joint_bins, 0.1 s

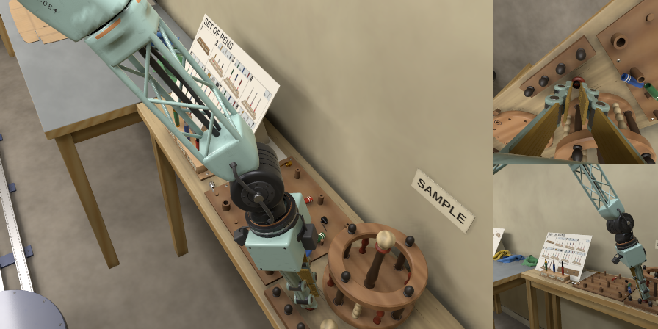R joints 36 50 96 -13 14 22, 782 -565 41, 24 -24 -94, 71 71 0, 15. Torso joints 144. Camera 453 -895 869, 35 61 -71, 87 -49 0

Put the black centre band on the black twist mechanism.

126 123 129 124 132 138 0 128
